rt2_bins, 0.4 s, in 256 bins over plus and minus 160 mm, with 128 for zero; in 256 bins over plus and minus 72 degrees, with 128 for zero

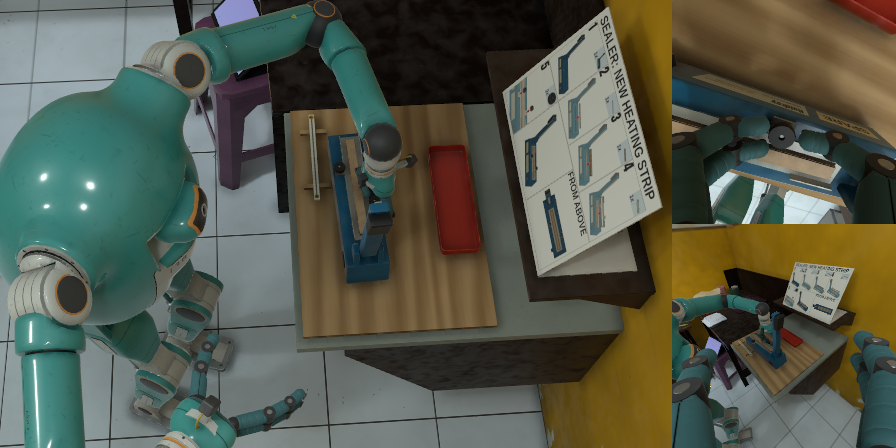R 412 -277 547, 24 93 -30, 97 -26 -4, 126, tips 0 -75 146, 12 74 147, -12 74 147. L 433 279 97, 0 0 -100, 69 -72 0, 25, tips 0 21 130, 12 -20 131, -12 -21 131. Base. Camera 634 -633 1816, -14 43 -89, 94 34 2

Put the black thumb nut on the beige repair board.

0 128 128 128 128 128 128 0 128 128 128 128 128 128 128 128 128 128 127 127 127 128 126 215 128 125 128 128 132 128 128 132 128 128 128 128
